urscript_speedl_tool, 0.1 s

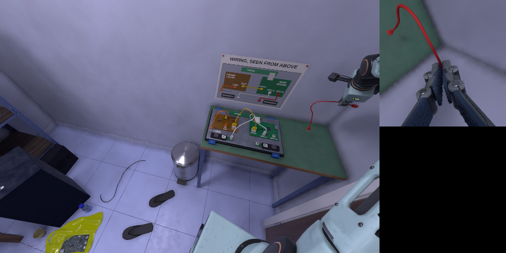R 672 450 505, 48 80 36, 33 -54 78, 3. Base. Camera 739, 0 78 63, 100 0 0

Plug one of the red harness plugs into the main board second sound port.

speedl(in_tool([0.000, 0.000, 0.000, 0.00, 0.00, 0.00]), a=5)
rq_move(254)
set_base([0.000, 0.000, 0.00])
